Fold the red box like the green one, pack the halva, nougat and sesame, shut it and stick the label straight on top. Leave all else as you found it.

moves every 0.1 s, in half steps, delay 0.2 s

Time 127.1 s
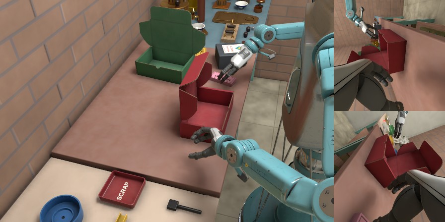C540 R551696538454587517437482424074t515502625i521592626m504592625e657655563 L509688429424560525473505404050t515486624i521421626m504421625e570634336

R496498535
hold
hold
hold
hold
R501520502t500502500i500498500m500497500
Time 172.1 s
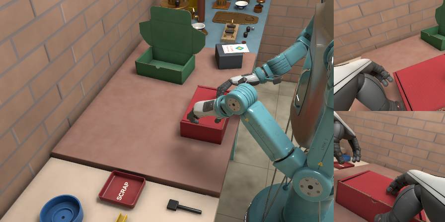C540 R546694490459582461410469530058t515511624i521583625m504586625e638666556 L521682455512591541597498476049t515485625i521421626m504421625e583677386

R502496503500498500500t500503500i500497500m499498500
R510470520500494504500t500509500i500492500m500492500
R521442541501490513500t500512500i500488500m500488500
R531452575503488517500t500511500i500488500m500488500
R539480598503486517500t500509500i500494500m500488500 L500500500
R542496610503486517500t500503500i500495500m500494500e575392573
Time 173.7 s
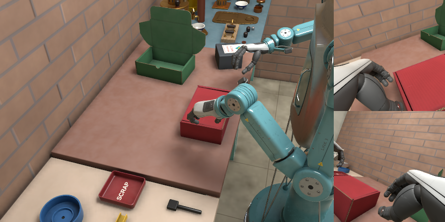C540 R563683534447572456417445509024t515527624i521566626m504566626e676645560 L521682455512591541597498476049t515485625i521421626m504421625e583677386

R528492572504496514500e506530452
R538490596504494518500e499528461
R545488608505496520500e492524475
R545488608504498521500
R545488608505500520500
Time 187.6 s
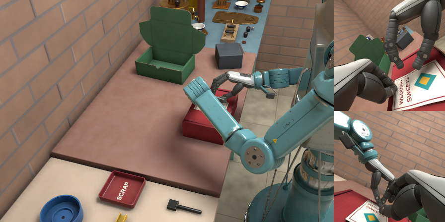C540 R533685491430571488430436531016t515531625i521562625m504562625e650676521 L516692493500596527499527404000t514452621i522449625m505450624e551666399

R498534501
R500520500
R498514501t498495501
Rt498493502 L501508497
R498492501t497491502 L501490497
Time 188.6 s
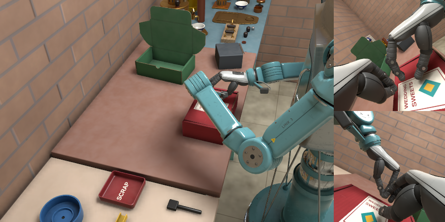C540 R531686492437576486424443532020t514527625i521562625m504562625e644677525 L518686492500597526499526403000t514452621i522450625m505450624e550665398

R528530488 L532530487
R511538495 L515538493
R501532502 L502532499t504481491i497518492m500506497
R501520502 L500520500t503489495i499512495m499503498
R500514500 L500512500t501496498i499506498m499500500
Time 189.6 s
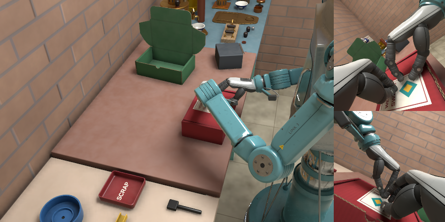C540 R538692490436576486425442532009t517538623i521562625m504562625e651676522 L524692489500596527499527404000t513452621i521450625m503450624e556668393

R498482501t496485503 L499482498i498520490m502508496e499500505
R498462501t496480502i500505501m500505500 L500456496t506480490i498517492m501507497
R500450500t497476500i500511501m500510500 L500428488t503497497i499502497m500497499
R499450505t501488499i500514500m500513500 L500422469t502521503i501481502m500482502
R492456517t502498499 L500440439t502530503i501476501m500478501
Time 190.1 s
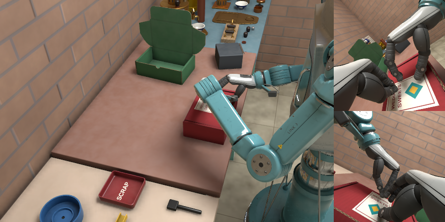C540 R537688490437576486424443532024t514525625i521563625m504564625e650676523 L524688489500597526499526403000t513451621i522452625m504449624e555668394

R488464531t502504500 L500460416t501531504i502477501
R485472540 L503472405t500518501i499486500m500489500
R484478543e478494544 L503476405t500507500i498494499
R483482545 L503476405
R483484545 L501476406e525476422
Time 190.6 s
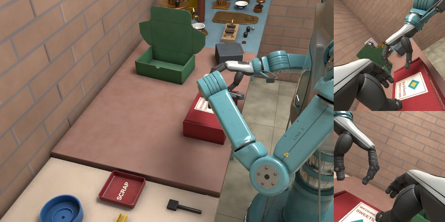C540 R535677496437576486424443532045t515516625i521577625m504576625e646676529 L525674470500597526499526403043t514482624i522424626m504425625e553664381

R483484545 L501476406
R485486540 L502480419
R491492524 L502488454
L501496486
hold
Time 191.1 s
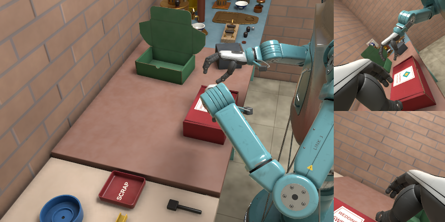C540 R531673507436576486424443532045t515517625i521577625m504576625e642674539 L525668448500597526499526403045t515483624i521423625m504423626e559657360

hold
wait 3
R502502499
hold
hold
hold
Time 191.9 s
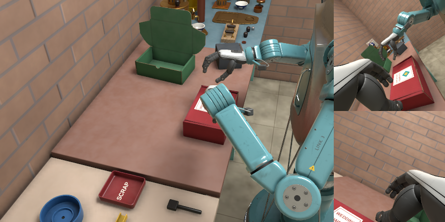C540 R531673508436576486424443532045t515517625i521577625m504576625e641674540 L525667447500597526499526403045t515483624i521423625m504423626e560656359

hold
hold
hold
hold
hold
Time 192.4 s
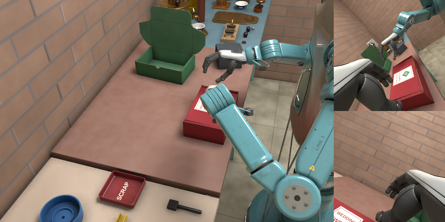C540 R531673508436576486424443532045t515517625i521577625m504576625e642674540 L525667447500597526499526403045t515483624i521423625m504423626e560656359

hold
hold
hold
hold
hold
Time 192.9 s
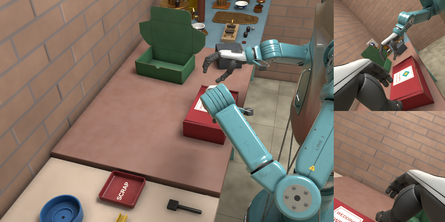C540 R531673508436576486424443532045t515517625i521577625m504576625e642674540 L525667447500597526499526403045t515483624i521423625m504423626e560656359

done
